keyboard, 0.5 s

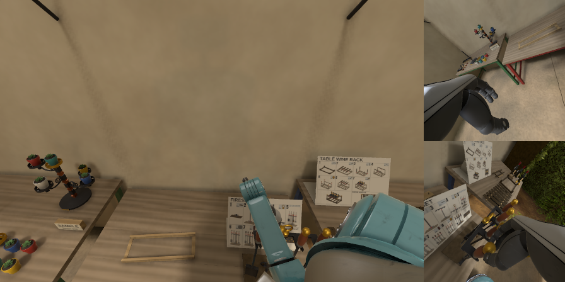R 192 631 384, -19 98 4, 98 20 -9, 19, tips 15 29 124, 21 64 125, 4 60 125. L -374 722 -299, 0 100 0, 65 0 -76, 49, tips 15 -15 124, 21 -79 126, 4 -79 125. Base. Head -41 33. Camera 1705, 0 54 84, 100 0 0

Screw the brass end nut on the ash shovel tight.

R> a1 f1 s2 k1 e7 x15
